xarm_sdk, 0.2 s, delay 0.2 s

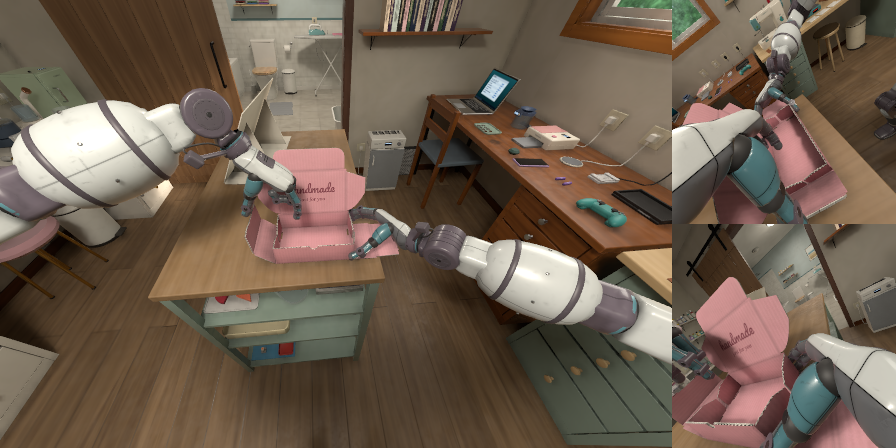R 646 -96 29, 4 91 -42, 100 -4 1, 119, tips 23 -17 149, 30 132 148, 6 132 155. L 654 103 129, 1 14 -99, 3 99 14, 76, tips 22 13 152, 22 -113 155, 9 -54 93. Base. Head -6 46. Camera 219 -8 523, 69 -7 -72, -11 -99 0
right.set_servo_cartesian([646.5, -96.5, 28.9, 178.3, -65.4, 89.3])
right.set_gripper_position(850)
right.move_thumb(22.7, -16.7, 149.2)
right.move_index(30.0, 132.3, 147.8)
right.move_middle(6.1, 132.1, 154.6)
left.set_servo_cartesian([654.3, 103.1, 129.5, 171.9, 0.1, 178.2])
left.set_gripper_position(545)
left.move_thumb(21.6, 13.0, 152.0)
left.move_index(21.5, -113.2, 154.7)
left.move_middle(8.8, -54.3, 92.5)
base.move(0.0, 0.0, 0.0)
head.move(-6.0, 46.0)

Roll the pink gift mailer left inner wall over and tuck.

right.set_servo_cartesian([645.8, -95.0, 27.6, 179.7, -65.4, 88.3])
right.set_gripper_position(810)
right.move_thumb(20.3, -3.9, 151.2)
right.move_index(30.4, 126.8, 150.3)
right.move_middle(5.8, 110.3, 155.9)
left.set_servo_cartesian([654.9, 155.0, 151.7, 181.9, -0.2, 178.2])
left.set_gripper_position(491)
left.move_thumb(21.4, 13.4, 152.6)
left.move_index(21.4, -95.9, 154.7)
left.move_middle(8.8, -54.3, 92.6)
head.move(-6.2, 46.0)
